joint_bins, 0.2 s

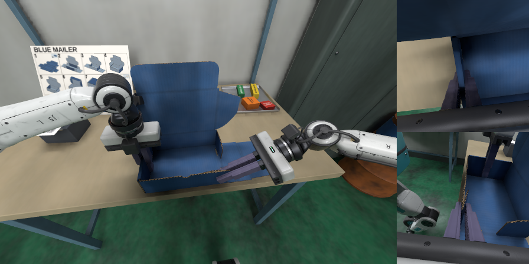R joints 68 75 -84 124 -48 44 -71, 347 -100 49, -1 86 -50, 100 2 0, 9. L joints 85 34 -81 108 -92 97 -106, 419 119 24, 0 0 -100, 1 -100 0, 9. Torso joints 224. Base. Head -7 44. Camera 152 -10 417, 72 -9 -69, -13 -99 0

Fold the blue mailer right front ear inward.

128 128 128 128 128 128 127 60 128 128 128 128 128 128 128 0 128 128 128 128 128 128
